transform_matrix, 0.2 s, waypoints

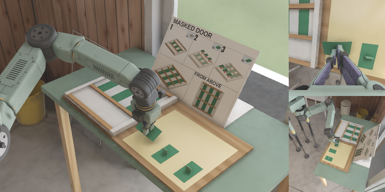R 721 -3 63, 18 28 -94, 33 -92 -21, 2. Camera 273 -821 854, 39 72 -58, 88 -48 -1
matrix: 0.927 0.328 0.181 0.721 0.270 -0.920 0.282 -0.003 0.259 -0.213 -0.942 0.063; gripper: 0.002

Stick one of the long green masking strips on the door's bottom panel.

matrix: 0.810 0.578 0.099 0.703 0.549 -0.807 0.217 0.066 0.205 -0.121 -0.971 0.096; gripper: 0.000
